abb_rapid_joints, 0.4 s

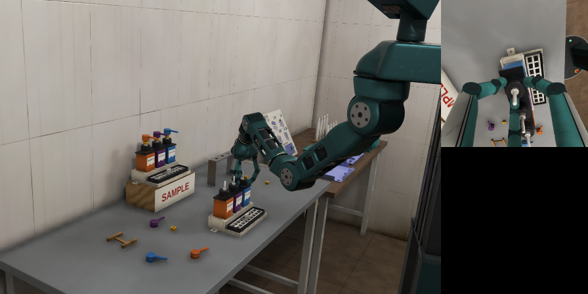R joints 42 40 82 -11 -83 -166, 480 -385 137, 0 -1 -100, -53 85 0, 33, tips 0 -25 153, 23 13 153, -21 12 153. Torso joints 717. Base. Camera 155 1141 702, 25 -93 -28, -96 -28 6
MoveAbsJ [41.7,39.6,81.9,-10.7,-82.5,-166.2], vmax, fine, tool0;
g_MoveTo 33.2;
Set_thumb [0.0,-24.7,153.2];
Set_index [22.6,13.1,153.3];
Set_middle [-20.7,11.9,153.3];
Set_torso [717.0];
Set_base [0.0,0.0,0.0];

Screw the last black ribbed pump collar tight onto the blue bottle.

MoveAbsJ [38.6,42.6,75.7,-28.2,-88.9,-139.1], vmax, fine, tool0;
g_MoveTo 15.6;
Set_thumb [0.0,-14.4,148.7];
Set_index [9.0,5.7,146.6];
Set_middle [-6.5,3.9,146.1];
